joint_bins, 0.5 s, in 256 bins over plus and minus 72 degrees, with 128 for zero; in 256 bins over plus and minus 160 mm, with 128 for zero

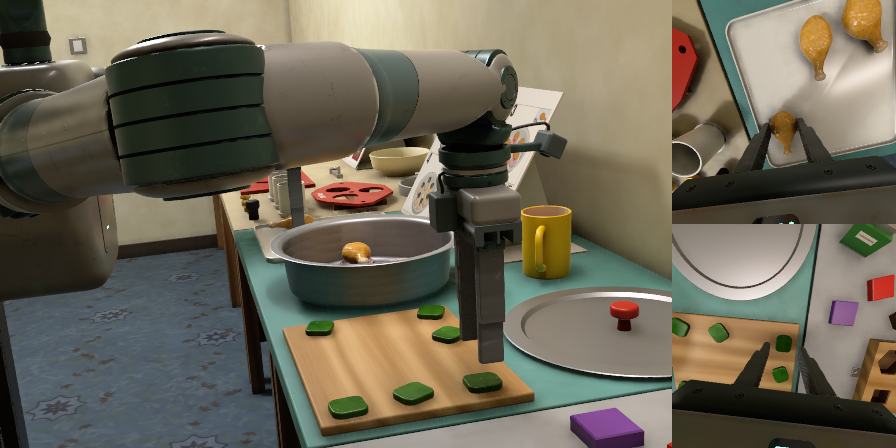R joints 113 68 -112 113 -82 86 46, 522 -420 66, 0 0 -100, -5 -100 0, 52. L joints 118 70 -122 128 -87 80 49, 449 379 25, 0 0 -100, -11 -99 0, 50. Torso joints 562. Base. Camera 244 -1159 391, 17 96 -24, 98 -20 -7

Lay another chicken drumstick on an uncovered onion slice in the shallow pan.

128 128 128 128 128 128 128 103 132 128 127 128 131 130 127 82 129 128 128 128
